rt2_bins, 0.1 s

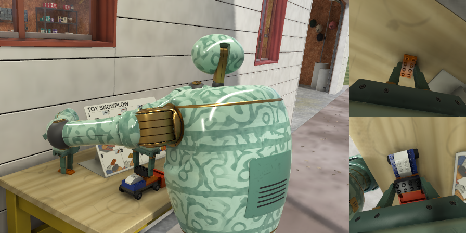R 352 113 82, 0 0 -100, 96 26 0, 63. L 628 306 15, 0 1 -100, 55 -83 -1, 31. Base. Camera -621 733 590, 77 -59 -25, -59 -80 8

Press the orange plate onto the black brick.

0 128 128 128 128 128 128 138 128 128 128 128 128 128 212 128 128 128
